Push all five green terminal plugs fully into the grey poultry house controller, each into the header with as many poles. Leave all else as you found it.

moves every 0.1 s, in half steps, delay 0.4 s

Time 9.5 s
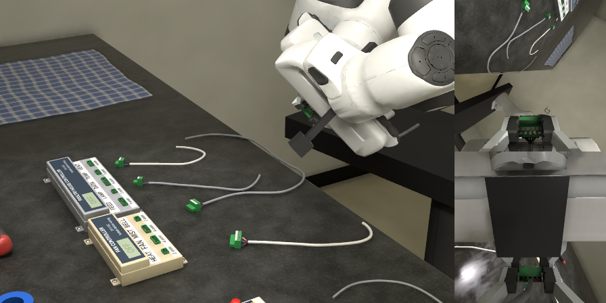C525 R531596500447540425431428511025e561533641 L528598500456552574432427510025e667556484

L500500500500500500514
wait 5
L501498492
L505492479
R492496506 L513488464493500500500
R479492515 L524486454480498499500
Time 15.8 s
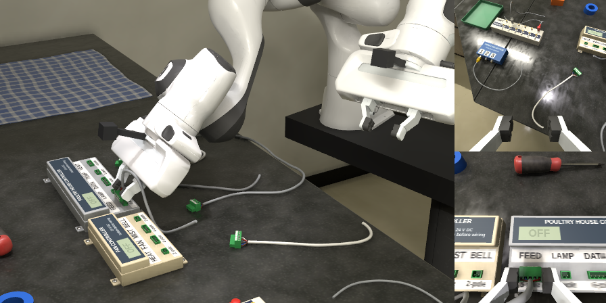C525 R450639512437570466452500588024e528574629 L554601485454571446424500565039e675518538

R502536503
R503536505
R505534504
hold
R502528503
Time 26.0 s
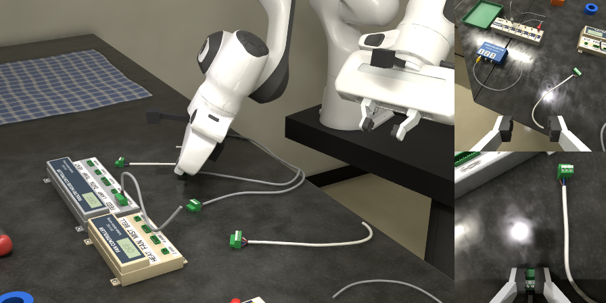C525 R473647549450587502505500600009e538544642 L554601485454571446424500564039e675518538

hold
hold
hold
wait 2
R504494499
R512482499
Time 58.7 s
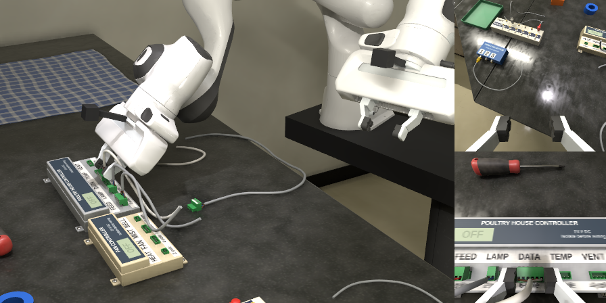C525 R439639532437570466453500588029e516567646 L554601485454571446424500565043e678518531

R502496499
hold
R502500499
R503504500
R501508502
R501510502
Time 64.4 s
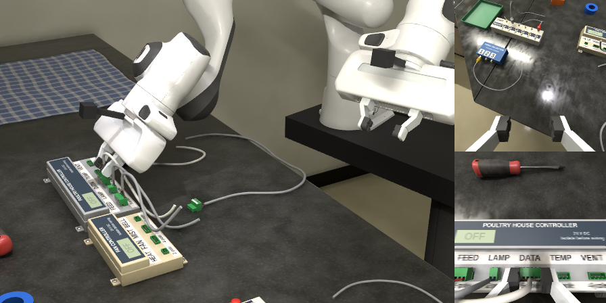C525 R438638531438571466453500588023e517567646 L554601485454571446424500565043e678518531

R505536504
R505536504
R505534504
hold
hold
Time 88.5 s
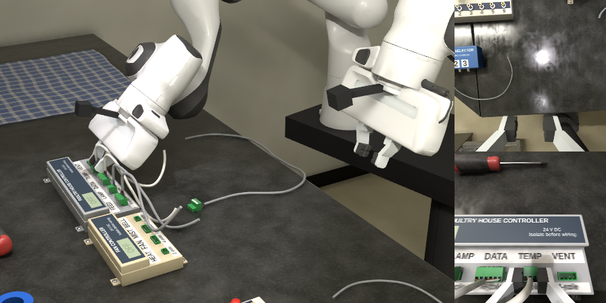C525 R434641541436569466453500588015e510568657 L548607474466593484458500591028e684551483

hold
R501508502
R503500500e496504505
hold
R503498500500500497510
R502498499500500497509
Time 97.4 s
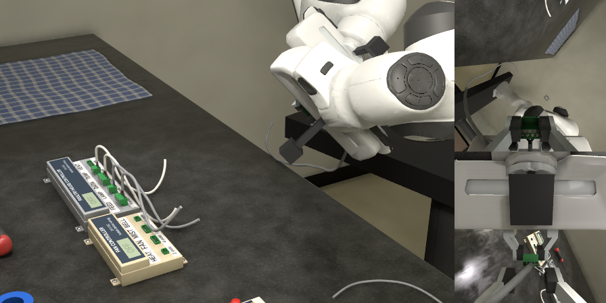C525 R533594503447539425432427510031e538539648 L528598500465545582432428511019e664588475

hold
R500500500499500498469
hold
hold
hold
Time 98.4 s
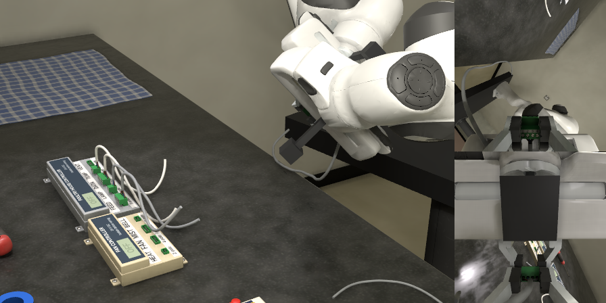C525 R531595500447539425432428511019e536542646 L528598500465545582432428510019e664588475

hold
hold
hold
hold
hold
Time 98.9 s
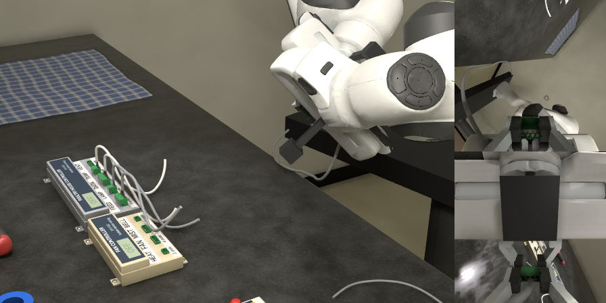C525 R531595500447539425432428511019e536541646 L528598500465545582432428511019e664588475

L502500499
L502496486
R498500501 L506492471498500501540
R485494510 L513492452487504502540
R469490522 L520496442472508502526
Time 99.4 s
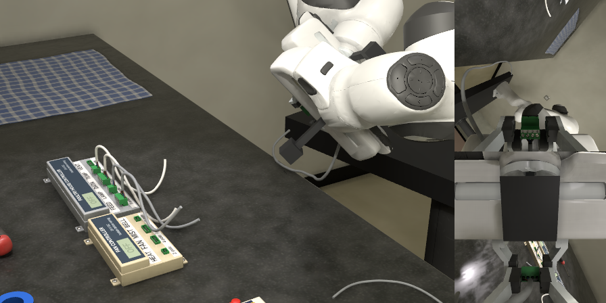C525 R531595500447539425432428511019e536541646 L528598500465545582432428511033e664588474

R443494540498506494500 L525504453457510506500
R422506555496514488500e486484542 L529514468446512506500
R412520562492522481500e481490543 L530518476440514505500
R409536562489528478500e481496535 L527518476440514505500
R413542561490530475500e480500531 L530520474440514505500
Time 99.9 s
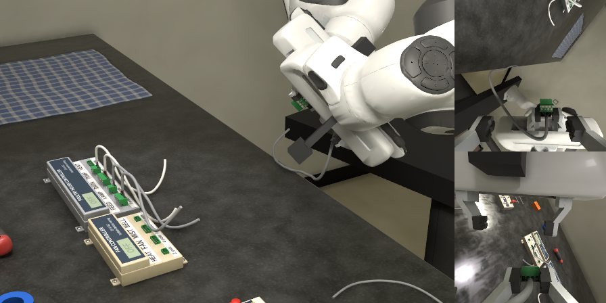C525 R524594505446539425431429513019e536539651 L532597488467559574435429528080e666581475

R413542564492532474500e479502529 L529518475440514505500
R412540562490532475500e479504529 L527516476441514507500
R415542560490530475500e478508528 L529516475441512507500
R415542563490530475500e475512527 L529516475443512506500
R413542564490530475500e474514528 L525514477445514505500
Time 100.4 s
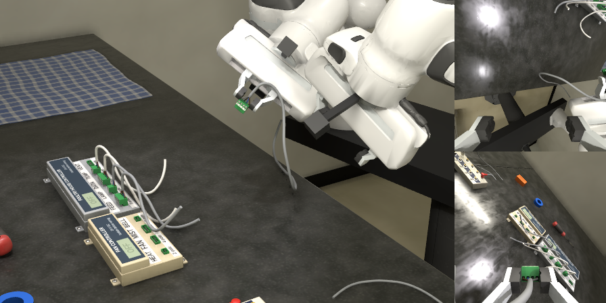C525 R500603523437546437424447538019e530538661 L540603481471589534446455571080e675567476

R413544561490530475500e472518527 L521512481456510504500
R415542560490530475500e472520527 L514506488473506504500
R416542562490530475500e471522528 L507502495487502502500
R415542563490530475500e469526529 L503502498496500501500
R412542559490530475500e468532527
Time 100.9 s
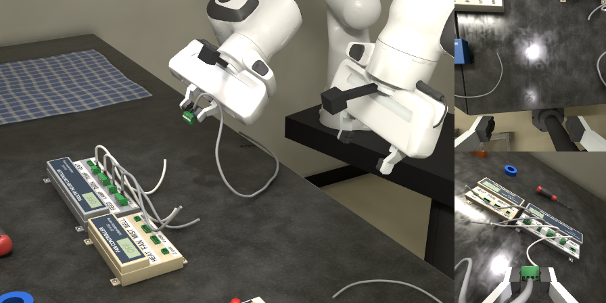C525 R476615540433556451429471564019e523541669 L547607475467594490457495590080e684554481

R413542554491528477500e469536522 L499500498
R421542537492522481500e468542510
R427538515494516487500e469548497
R435534492497510495500e471552484
R443530479
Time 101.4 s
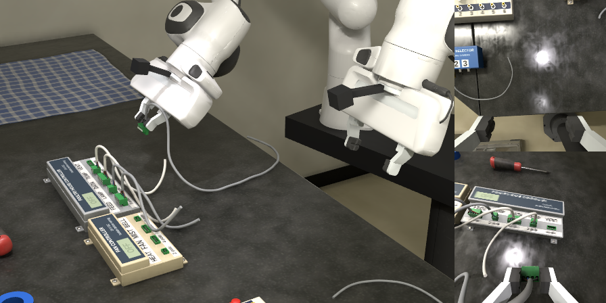C525 R452626556436568464446494584019e514549676 L548607474466593484458500591080e685553481

R458522478
R474514484
R489504491
hold
R500498500500500500500
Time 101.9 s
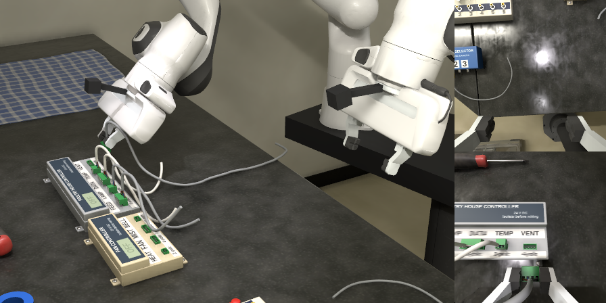C525 R434636555438571467453500588019e507563672 L548607474466593484458500591080e685553481

hold
R500500500
hold
hold
R495500496
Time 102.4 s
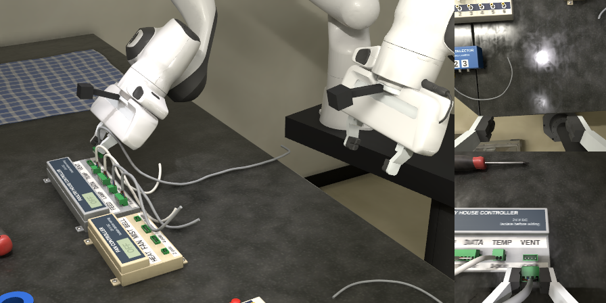C525 R433636554437571467453500588019e507564671 L548607474466593484458500591080e685553481

R487502492
R480504489
R480504489
R485506493
R493510497
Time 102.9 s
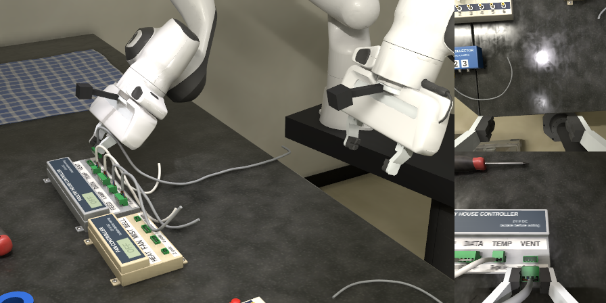C525 R432636553437571467453500588019e507565670 L548607474466593484458500591080e685553481

R500512500
R502510499
R503512500
R501512502
R501512502
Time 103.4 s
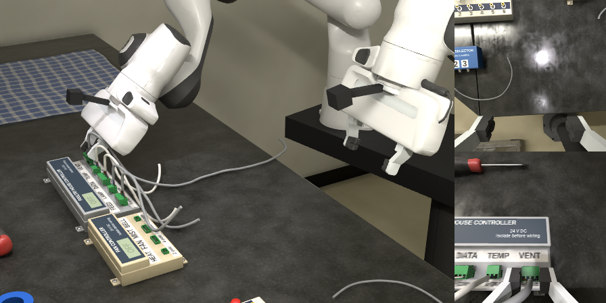C525 R428638552437571467453500588019e506569668 L548607474466593484458500591080e685553481

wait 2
R501514502
R501518502
R501524502
R501526502
R501528502
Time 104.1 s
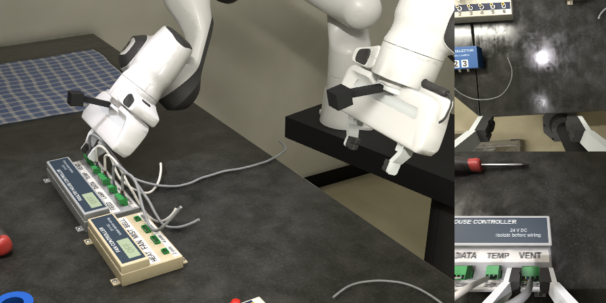C525 R428639551437570467453500588019e506569667 L548607474466593484458500591080e685553481

R502528503
hold
Re495512503
hold
hold
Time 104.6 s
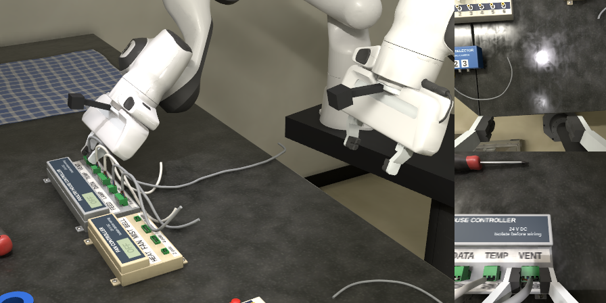C525 R428641551437570466453500588020e506570667 L548607474466593484458500591080e685553481

hold
R503510500
R503500500
hold
R503498500502500499510
R503498500500500500509
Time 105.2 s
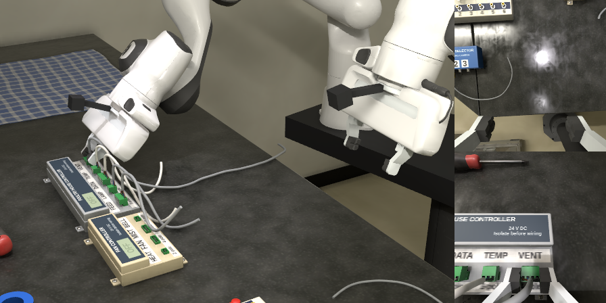C525 R428641551437570466453500588019e505571667 L548607474466593484458500591080e685553481

hold
hold
hold
R505494504
R515484507
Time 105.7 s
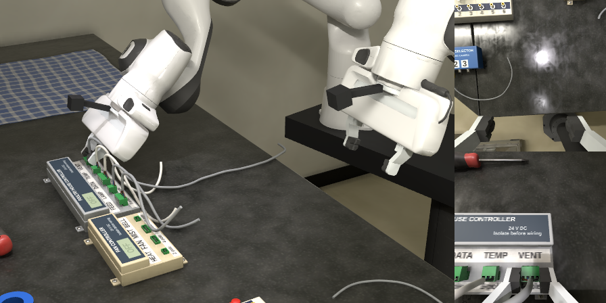C525 R429641551437570467453500588029e505570667 L548607474466593484458500591080e685553481

R530466515
R548454523500500497540
R563438534502500499540e528426544
R571428538502500499540e539416548
R568418538500500500540e550414543
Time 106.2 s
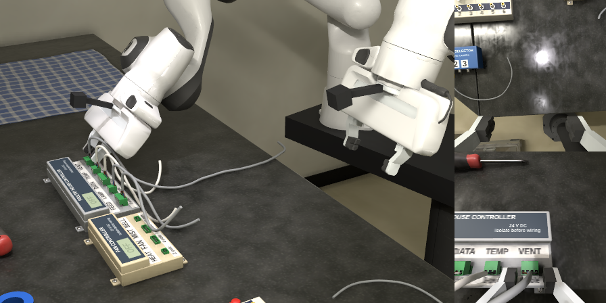C525 R431638553437570466453500588028e507565670 L548607474466593484458500591080e685553481

R559416532502500499533e555422537
R543436523
R528458515
R512482506
R502494503
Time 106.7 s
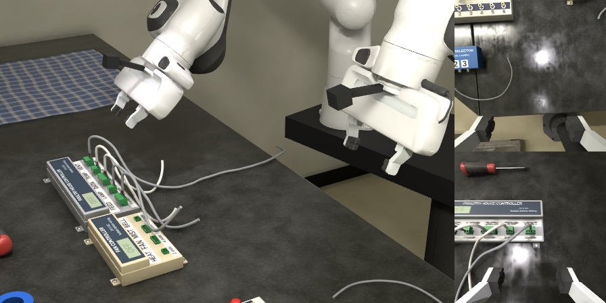C525 R449619562437570466453500588078e518543681 L548607474466593485458500591080e685553481

hold
hold
hold
hold
hold
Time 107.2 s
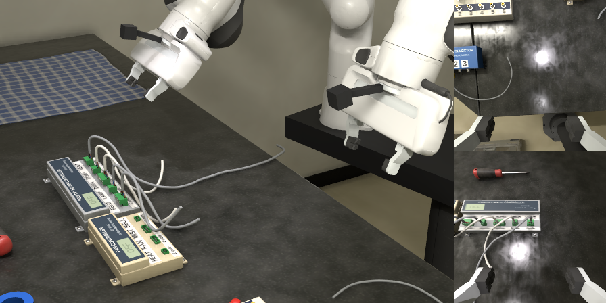C525 R454611565437571467453500588080e523538683 L548607474466593484458500591080e685553481

hold
hold
hold
hold
hold
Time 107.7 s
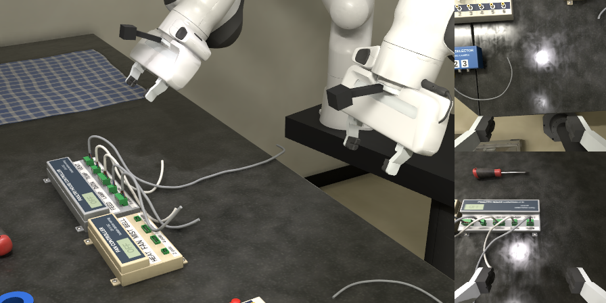C525 R454611565437571467453500588080e523538683 L548607474466593484458500591080e685553481

hold
hold
hold
hold
hold
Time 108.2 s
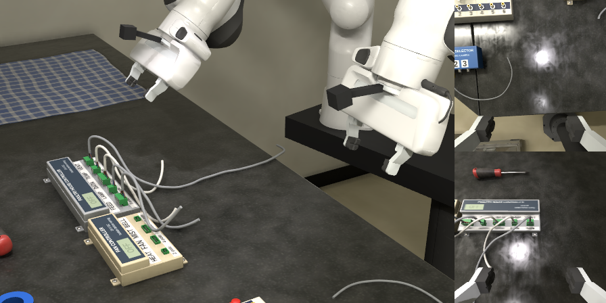C525 R454611565437571467453500588080e523538683 L548607474466593484458500591080e685553481

done
